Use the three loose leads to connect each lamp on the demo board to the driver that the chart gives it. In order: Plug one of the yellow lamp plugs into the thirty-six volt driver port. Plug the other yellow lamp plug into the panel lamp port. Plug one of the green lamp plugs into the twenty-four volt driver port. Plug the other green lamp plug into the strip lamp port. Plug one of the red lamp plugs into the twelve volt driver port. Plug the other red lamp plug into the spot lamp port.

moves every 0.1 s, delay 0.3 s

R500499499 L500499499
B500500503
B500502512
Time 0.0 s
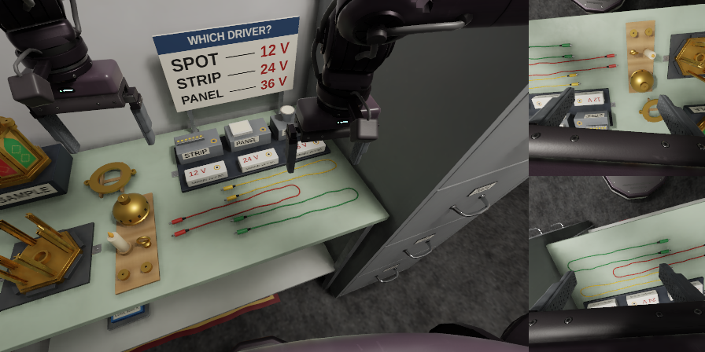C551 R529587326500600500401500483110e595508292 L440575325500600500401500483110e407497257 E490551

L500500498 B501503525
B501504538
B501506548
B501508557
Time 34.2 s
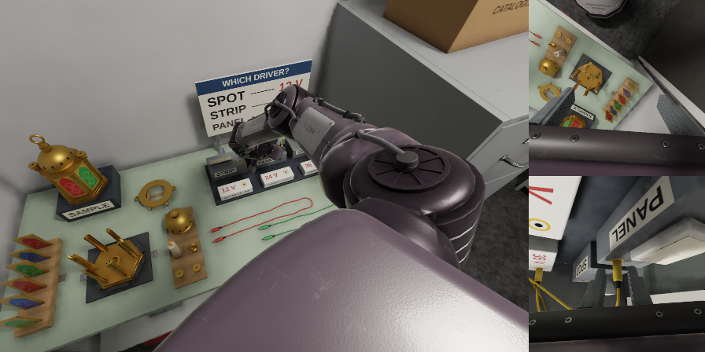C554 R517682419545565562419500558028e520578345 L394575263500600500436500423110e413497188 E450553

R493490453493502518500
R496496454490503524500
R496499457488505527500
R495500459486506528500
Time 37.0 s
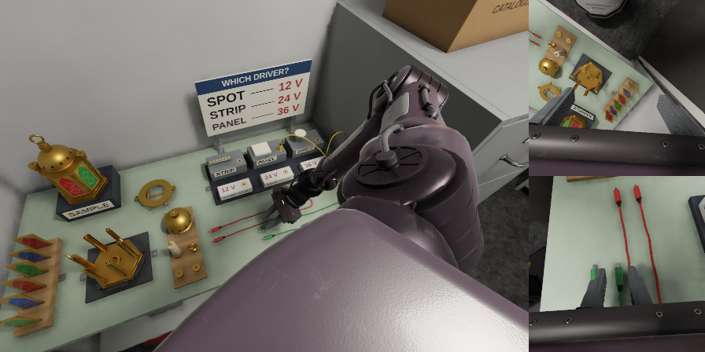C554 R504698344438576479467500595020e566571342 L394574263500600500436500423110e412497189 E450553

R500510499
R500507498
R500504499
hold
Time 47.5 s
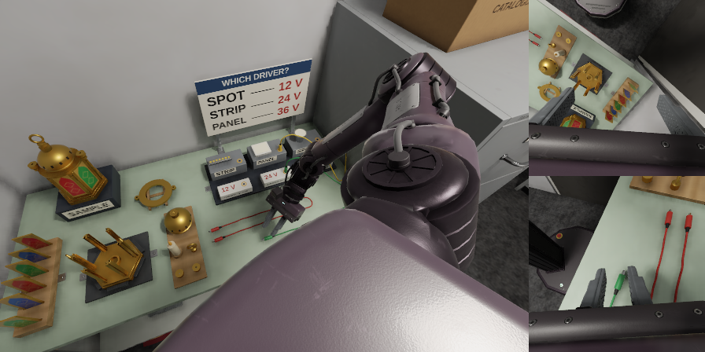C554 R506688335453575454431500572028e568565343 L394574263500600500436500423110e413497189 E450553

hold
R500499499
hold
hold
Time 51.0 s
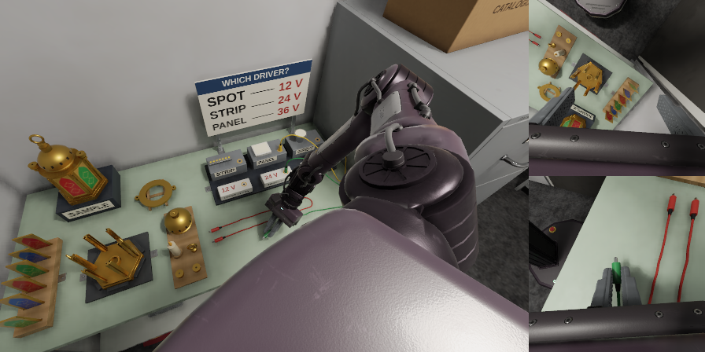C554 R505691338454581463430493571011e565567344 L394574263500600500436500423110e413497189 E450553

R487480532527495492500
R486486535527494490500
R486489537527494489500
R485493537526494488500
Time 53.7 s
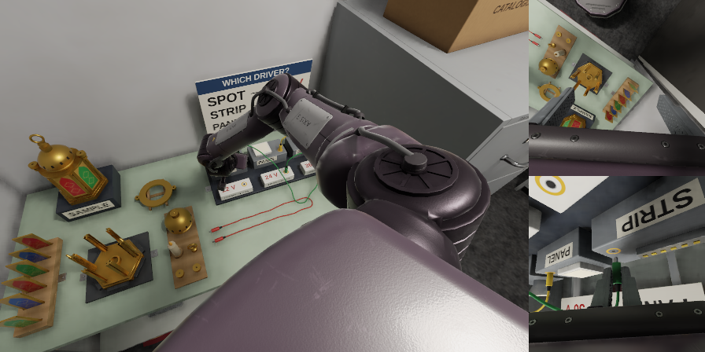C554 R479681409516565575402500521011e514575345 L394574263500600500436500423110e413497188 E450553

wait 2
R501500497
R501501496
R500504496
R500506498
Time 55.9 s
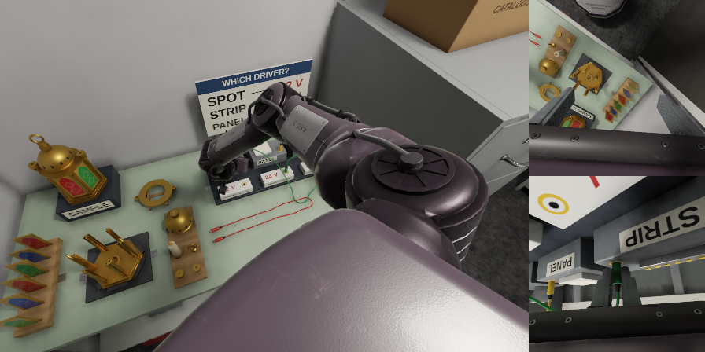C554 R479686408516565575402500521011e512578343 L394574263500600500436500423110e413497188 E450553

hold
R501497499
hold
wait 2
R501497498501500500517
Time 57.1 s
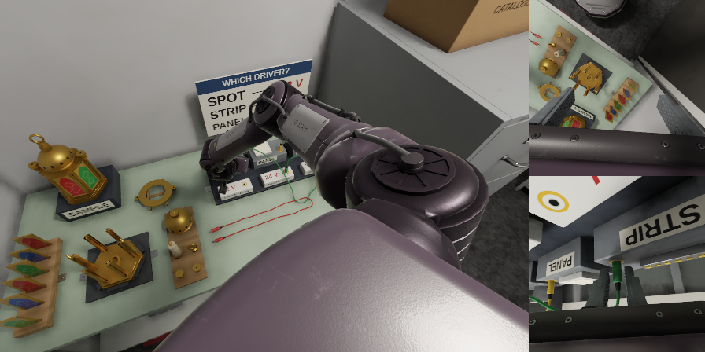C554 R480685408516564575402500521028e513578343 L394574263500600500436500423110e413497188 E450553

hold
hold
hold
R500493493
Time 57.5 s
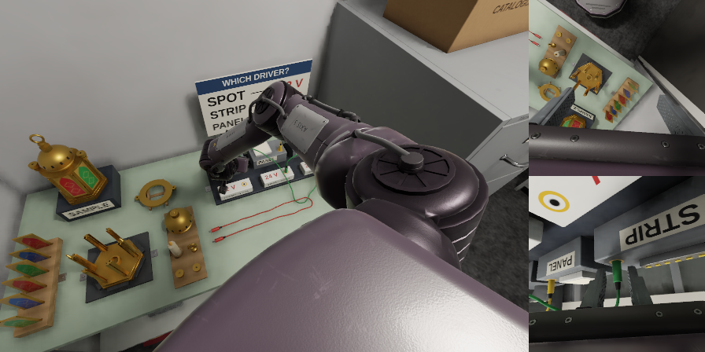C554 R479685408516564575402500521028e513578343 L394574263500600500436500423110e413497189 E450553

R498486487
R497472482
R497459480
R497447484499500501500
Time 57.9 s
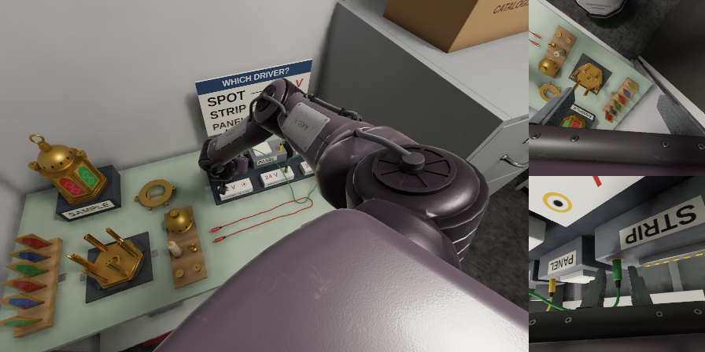C554 R479683405516564575402500521028e514576344 L394574263500600500436500423110e413497188 E450553

R498442489498501503500
R496450483494503511500
R494463473489504519500
R493477468485506523500
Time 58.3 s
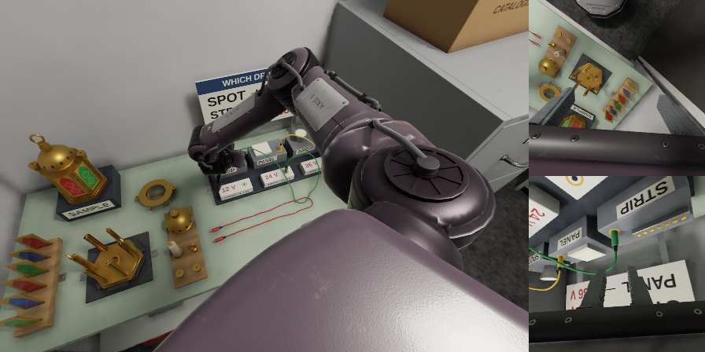C554 R477659398513567573402496521028e523562350 L394574263500600500436500423110e413497189 E450553

R491488466483508525500
R490495465481509525500
R490498464479509524500e534497494
R490500463478509522500
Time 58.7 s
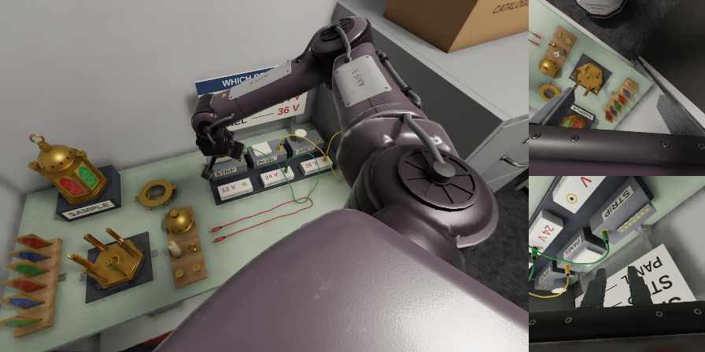C554 R474651386495581558410472532028e542554352 L394574263500600500436500423110e413497189 E450553

R489500463476509521500
R490500463475510520500
R490499463474510518500
R490500463473510516500
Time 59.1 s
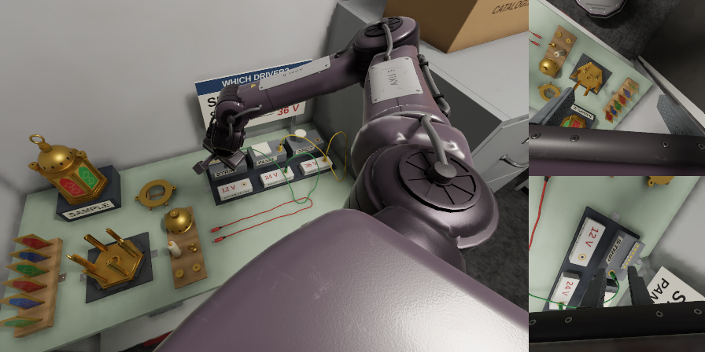C554 R468651369470591528431459559028e556554349 L394574263500600500436500423110e413497189 E450553

R490503464472510515500
R490509465471509513500
R491516467471508511500
R492530473475507508500
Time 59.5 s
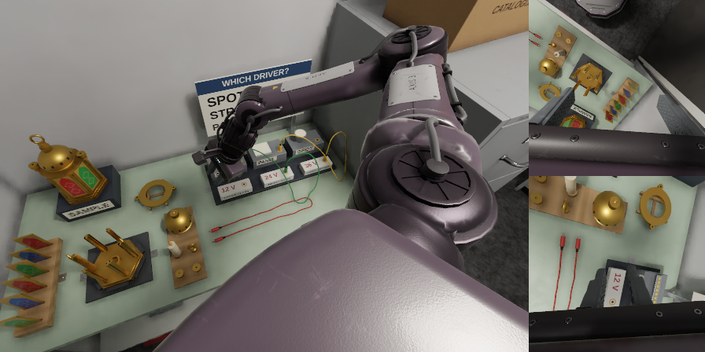C554 R464651355453588501448471580028e564556346 L394574263500600500436500423110e413497189 E450553

R495544479480505506500
R498555488489502504500e471524506
R500560495
R501558498499500500500
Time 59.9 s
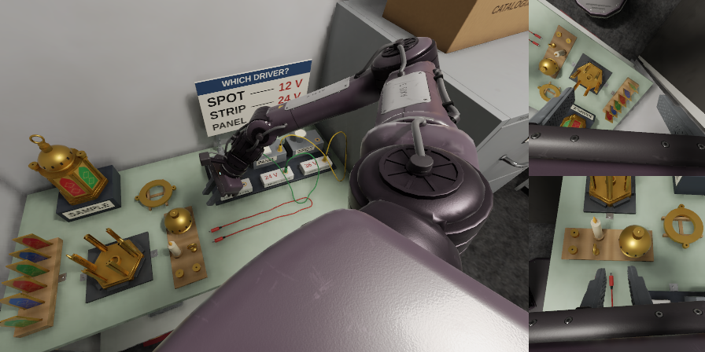C554 R461664344441577476459497591028e560562347 L394574263500600500436500423110e412497189 E450553

R501552498
R501537498
R501522498
R501510499
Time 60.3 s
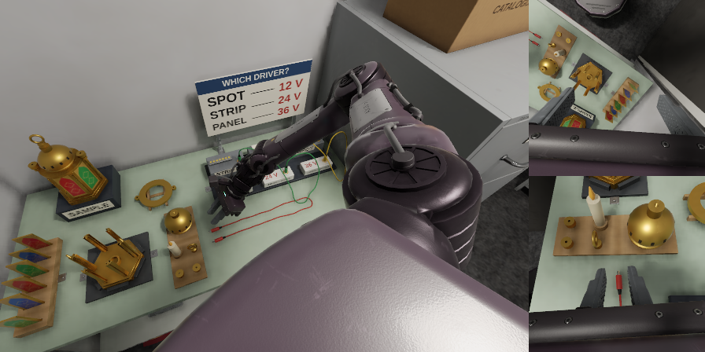C554 R461691343441576472459501591028e548575347 L394574263500600500436500423110e413497189 E450553

hold
hold
hold
hold
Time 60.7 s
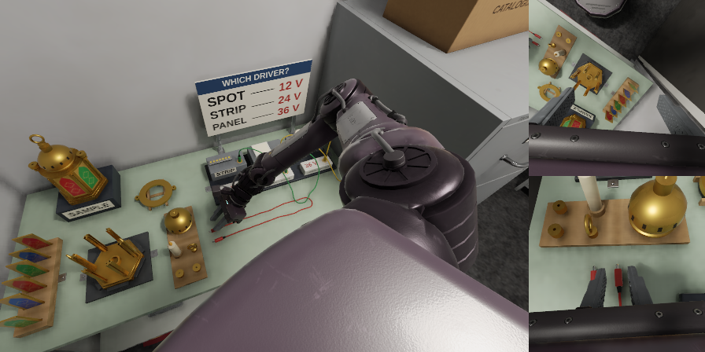C554 R461695343440576473459500591028e545579346 L394574263500600500436500423110e413497189 E450553

hold
R500500499
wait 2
R500499499
hold
R500500499
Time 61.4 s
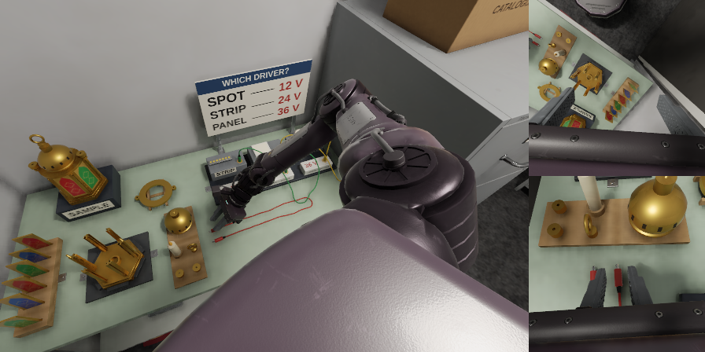C554 R461695343440576473459500591028e545579346 L394574263500600500436500423110e413497189 E450553

R500502499
R501506499
R501511499
R501515499
R500515499
R501513499
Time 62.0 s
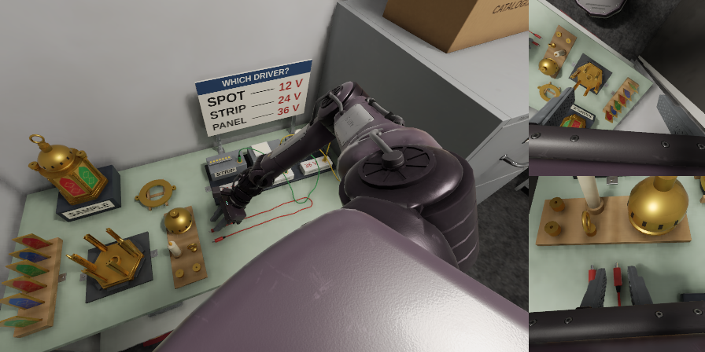C554 R461699343440576473459500591028e543581346 L394574263500600500436500423110e413497189 E450553

R501508498
R501503499
R500501499
R500501499501500500500
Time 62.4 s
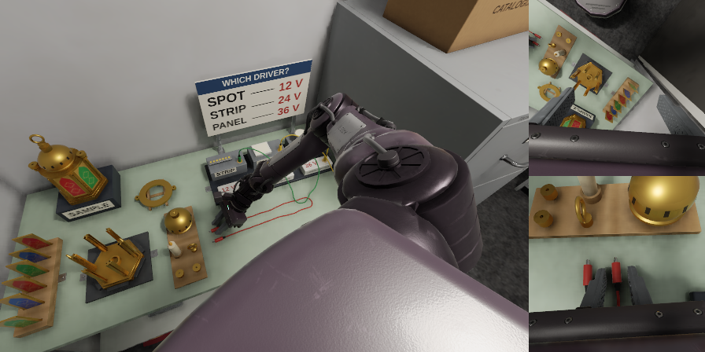C554 R461704343440575473459500591028e540585344 L394574263500600500436500423110e413497189 E450553

hold
hold
R500501499500500500472
hold
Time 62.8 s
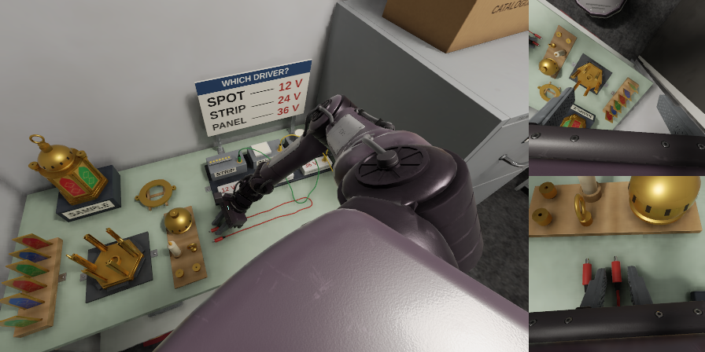C553 R461704343440575473459500591028e540586344 L394574263500600500436500423110e412497189 E450553

hold
hold
hold
hold
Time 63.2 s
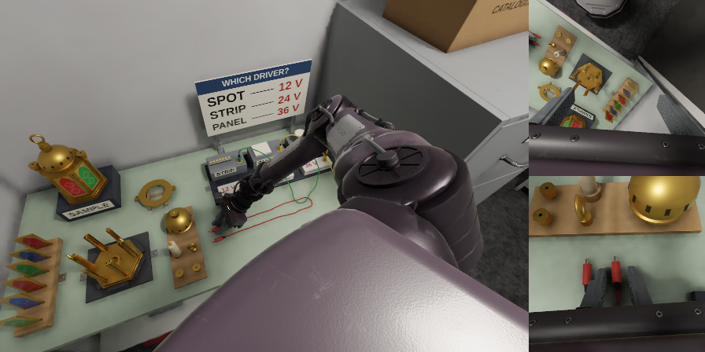C554 R461704343440575473459500591027e540586344 L394574263500600500436500423110e413497189 E450553

hold
hold
hold
hold
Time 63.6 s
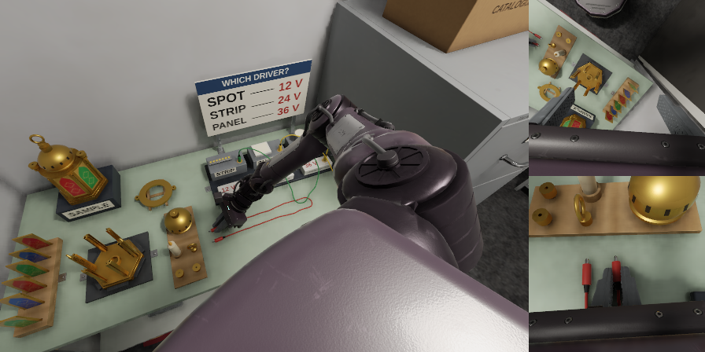C554 R461704343440575473459500591010e540586344 L394574263500600500436500423110e413497189 E450553

R501493499
R501483500502500499500
R502472504509498499500
R505467507518495498500
R507470509525492495500
R509476511529490492500
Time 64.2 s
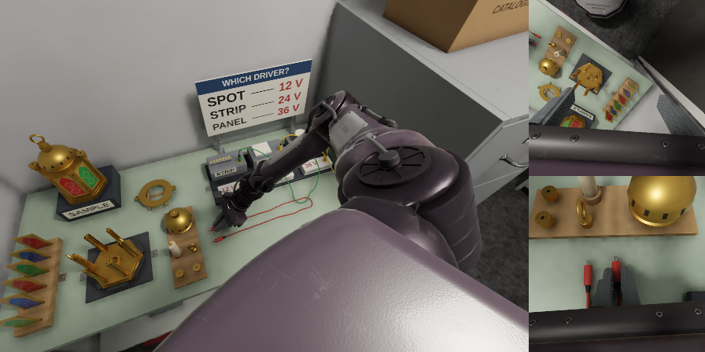C554 R461697344441577477458495591010e544580346 L394574263500600500436500423110e413497189 E450553

R509481515530490490500
R509485518530489489500e495486504
R511489519529489487500
R511492520528489485500
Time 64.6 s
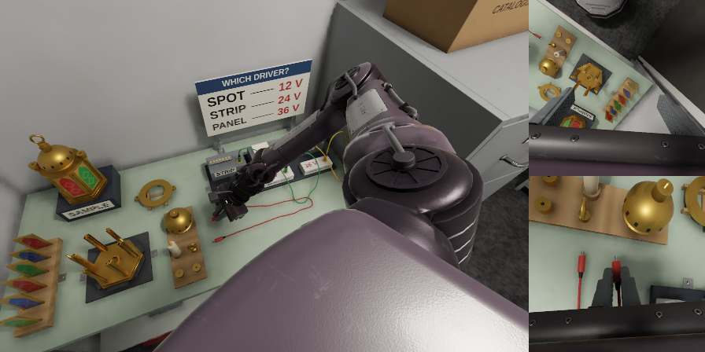C554 R465686350451587504444465575010e550569349 L394574263500600500436500423110e413497189 E450553

R512495520527489482500
R512496521526489481500
R513498521524490479500
R513499522523490478500
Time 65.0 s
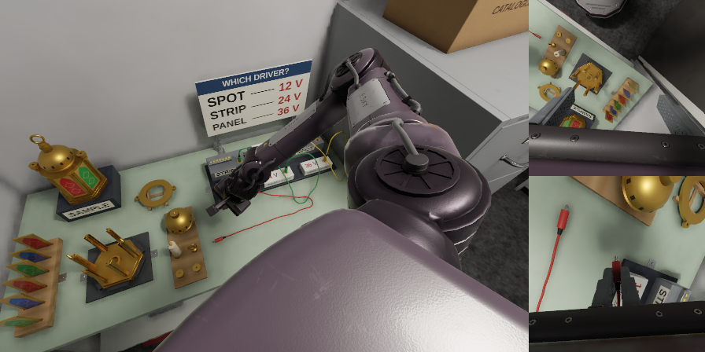C554 R469683358465588531426453549010e545566350 L394575263500600500436500423110e413497189 E450553

R512499522522491476500
R513500522521492475500
R513501523518493476500
R515503525514495479500
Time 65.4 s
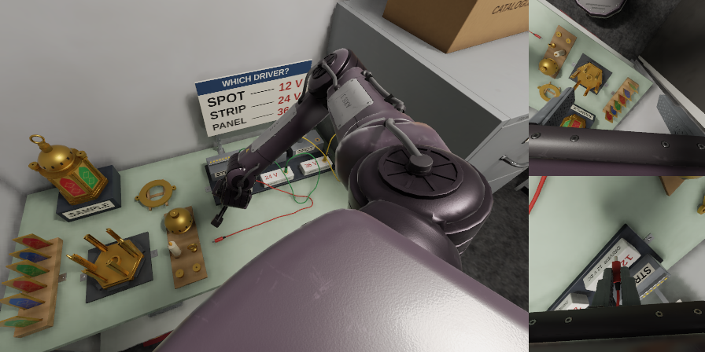C554 R475683368485580558407468520010e532569350 L394575263500600500436500423110e413497189 E450553

R516505525509498487500
R515508522504500494500
R510507514
R505505506
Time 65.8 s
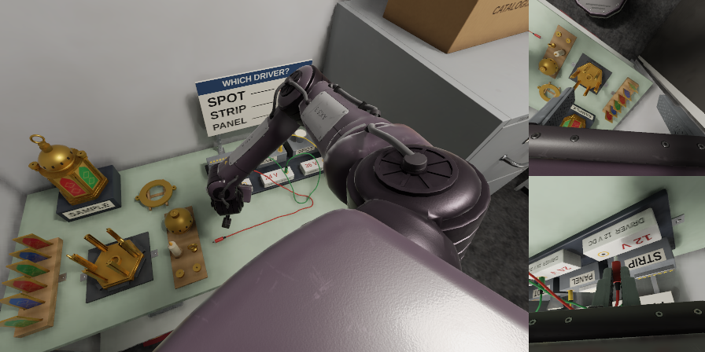C554 R482684380503565576400498506010e523575347 L394575263500600500436500423110e413497189 E450553

hold
R501500499
hold
hold
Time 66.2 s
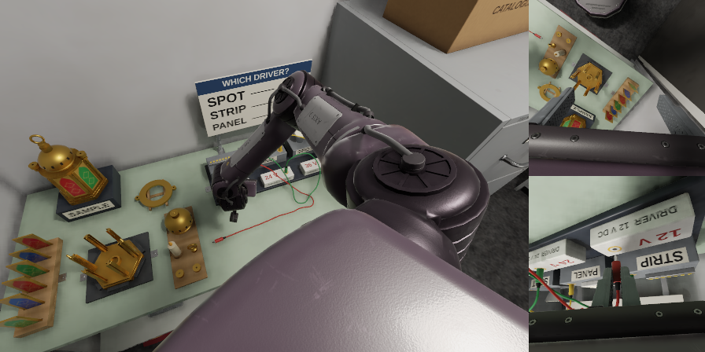C554 R484687385505564577400500506010e521575347 L394574263500600500436500423110e413497189 E450553

hold
R500501499
R500503499
R501505498
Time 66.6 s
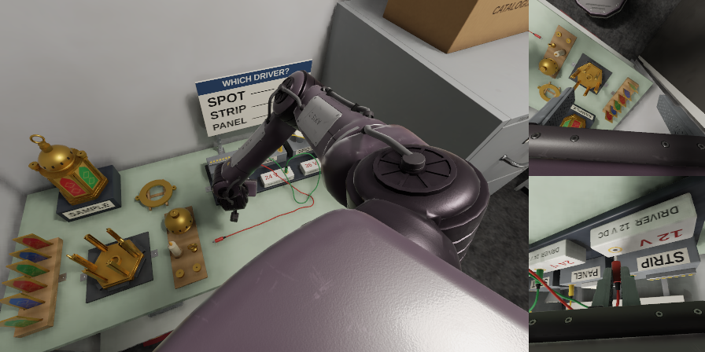C554 R484687385505564577400500506010e522575347 L394575263500600500436500423110e413497189 E450553

R501506499
R501506499
R501506499
R502508499
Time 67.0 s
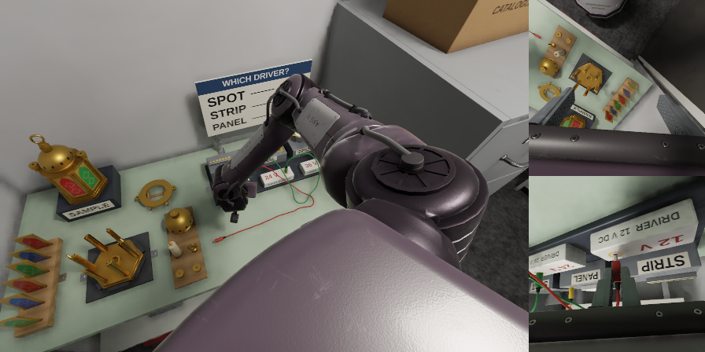C554 R484689385505564577400500506010e521577346 L394575263500600500436500423110e413497189 E450553

R502509499
R502510499
R502510499
hold
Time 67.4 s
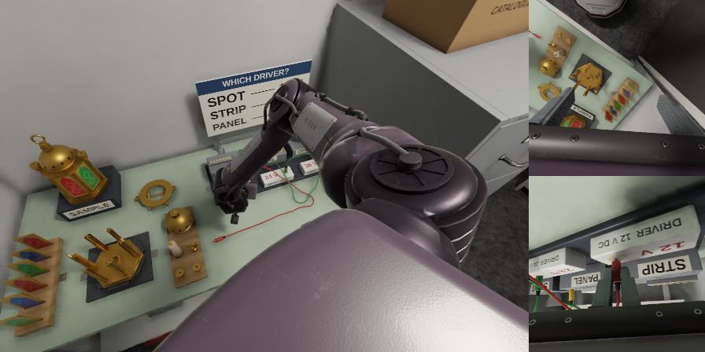C553 R484691385505563578400500506010e519578346 L394575263500600500436500423110e413497190 E450553

hold
R502504499
R501502499
R501500499
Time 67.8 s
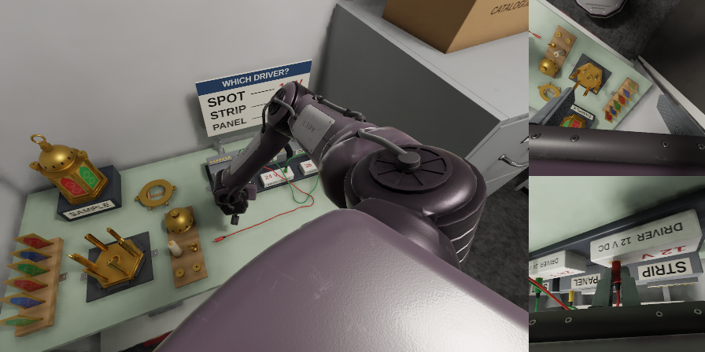C553 R484691386505562578400500506010e519579346 L394575263500600500436500423110e413497190 E450553

R501498499
hold
hold
hold
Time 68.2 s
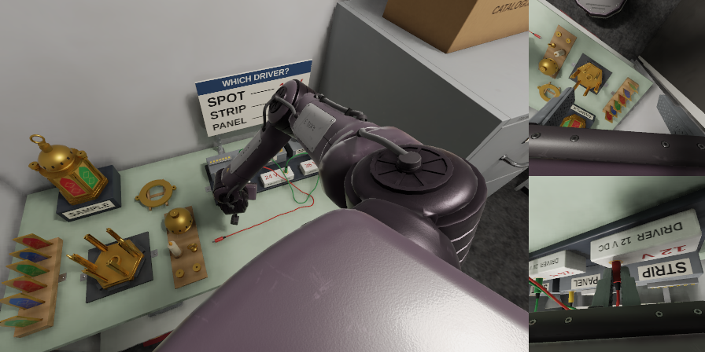C554 R484691384505564577400500506010e520578345 L394575263500600500436500423110e413497189 E450553

hold
R501498499500500500518
hold
hold
hold
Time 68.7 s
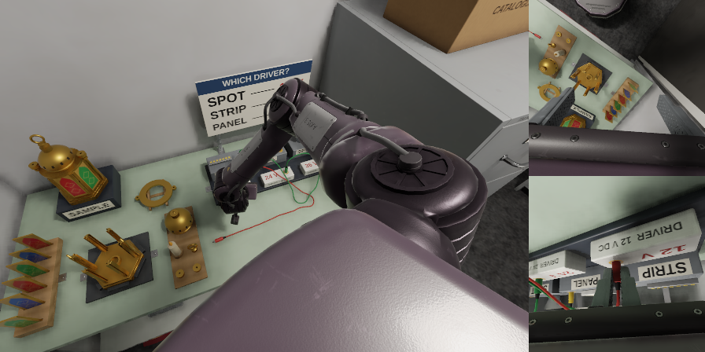C554 R484691384505564576400500506010e520578345 L394575263500600500436500423110e413497189 E450553

hold
R500499499
hold
hold
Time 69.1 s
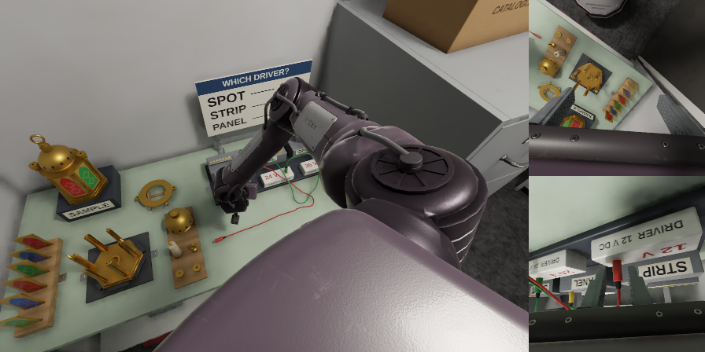C554 R484691385505564577400500506028e520577346 L394575263500600500436500423110e413497189 E450553

R500494494
R499487488
R499474482
R499461479500500502500
R499453483496502507500
R498451489492504513500e541469511
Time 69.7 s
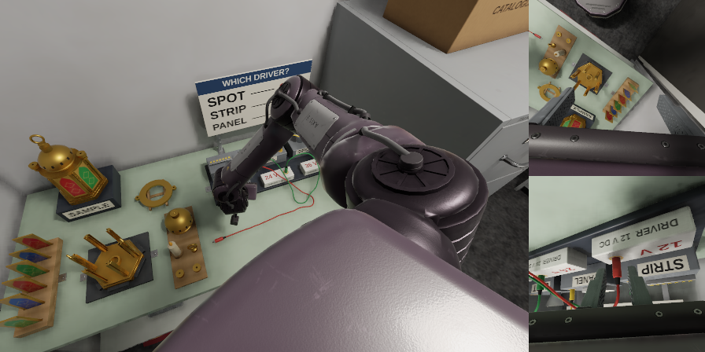C554 R484685380505564576400500506028e522575347 L394575263500600500436500423110e413497189 E450553

R497458490488505518500
R496466488484506522500
R494472483481508523500
R491476479480509523500
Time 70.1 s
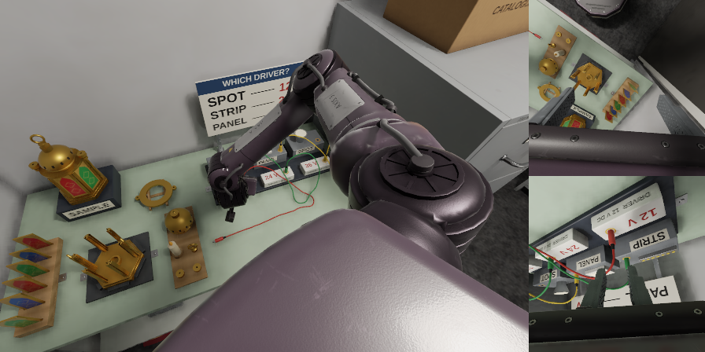C554 R483667375497571571401486510028e540562351 L394574263500600500436500423110e413497189 E450553

R489480476479509522500
R488483473478510520500
R487488471477510518500
R487492470476510517500
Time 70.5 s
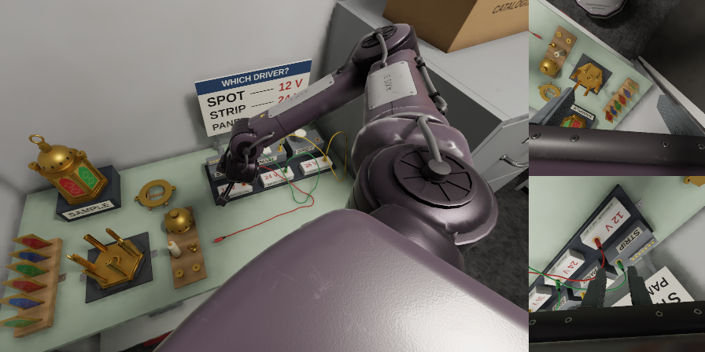C554 R479655366476585546415458533028e561556347 L394574263500600500436500423110e412497189 E450553

R488495470474510515500
R487497470474511514500
R487501470473511512500
R488504469472510511500
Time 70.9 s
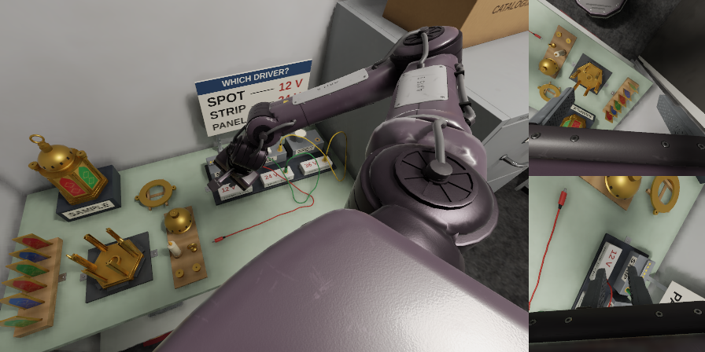C554 R474651355460589523432455558028e570555343 L394574263500600500436500423110e413497189 E450553

R488510471472509509500
R489518473472509507500
R491531478477507505500e477511510
R494544485483505503500e468516512
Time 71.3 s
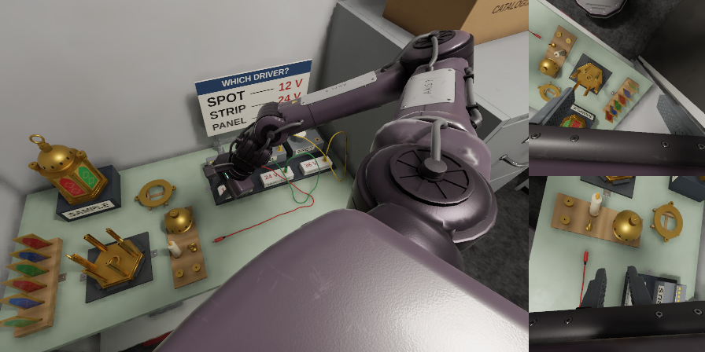C554 R468652342446584494450474583028e571556343 L394574263500600500436500423110e413497189 E450553

R497554492491502501500
R500558496
R502556498500500500500
R502549499
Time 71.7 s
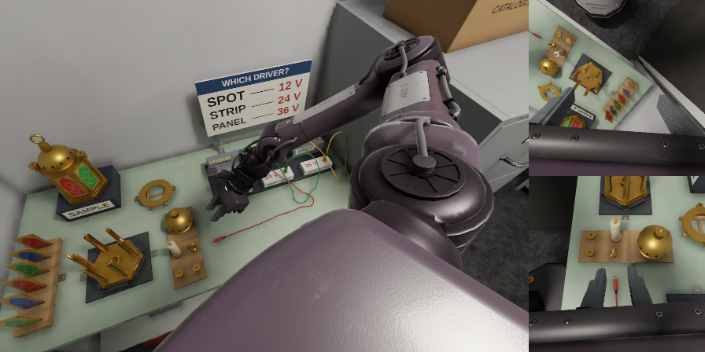C554 R464668334440576474460499591028e559563347 L394574263500600500436500423110e413497189 E450553

R501535499
R501521499
R501510499
hold
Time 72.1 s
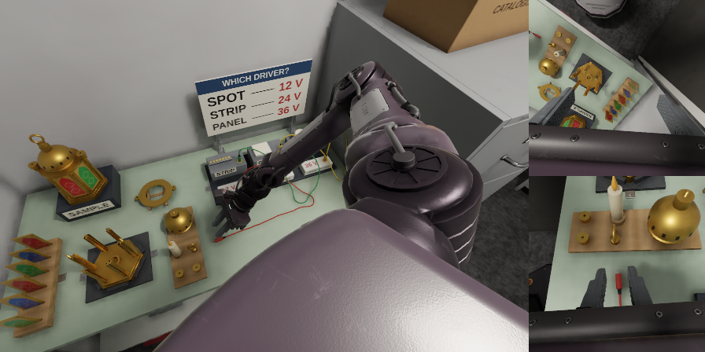C554 R465691334440575473459501591028e548575347 L394574263500600500436500423110e413497189 E450553

hold
hold
R501502498
R501506498
